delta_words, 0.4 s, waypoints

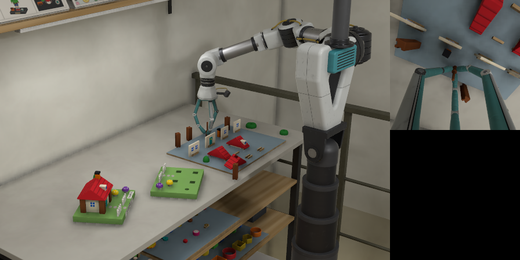R 52 964 2403, 0 100 0, -67 0 -75, 11, tips 0 -13 200, 9 5 200, -10 5 200. Base. Camera 1001, 0 37 93, 100 0 0

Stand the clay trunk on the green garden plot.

R left 4 up 34 near 20 close 11t500505498i492495497m508496497 B500500500
